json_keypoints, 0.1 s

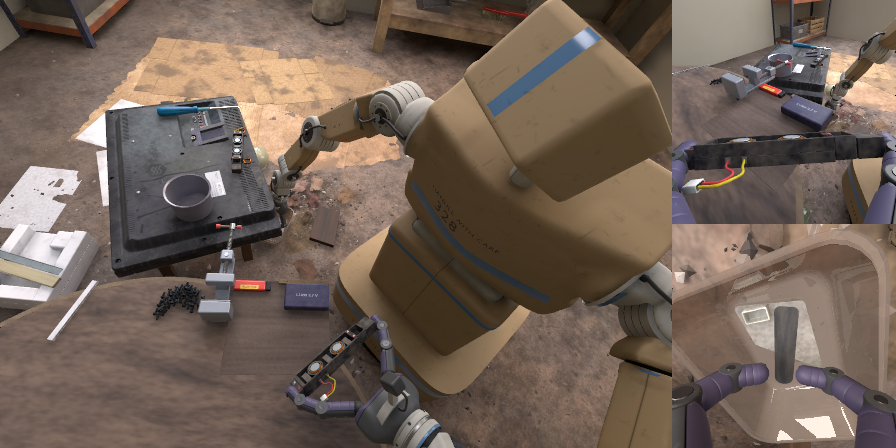R 243 -588 36, 25 -1 -97, -22 97 -7, 22, tips 0 -21 130, 0 18 131. L 492 -4 586, 1 -91 -41, -100 -1 0, 126, tips 0 88 137, 0 -85 138. Camera 624 52 1121, -45 -37 -82, -76 64 13
{"right": {"points": [212.7, -586.6, 152.5, 247.9, -608.6, 37.9, 238.6, -568.0, 34.9], "thumb": [0.0, -20.8, 130.3], "index": [0.0, 17.6, 130.6]}, "left": {"points": [491.0, 106.1, 634.4, 418.6, -4.2, 586.0, 564.7, -3.1, 585.6], "thumb": [0.0, 88.0, 137.1], "index": [0.0, -84.9, 137.7]}}

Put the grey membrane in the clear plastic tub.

{"right": {"points": [212.7, -586.7, 152.5, 248.2, -610.3, 38.1, 238.2, -566.5, 34.8], "thumb": [0.0, -21.8, 130.3], "index": [0.0, 19.7, 130.6]}, "left": {"points": [491.0, 106.1, 634.5, 418.7, -4.1, 586.0, 564.8, -3.0, 585.8], "thumb": [0.0, 53.4, 148.9], "index": [0.0, -29.7, 147.9]}}
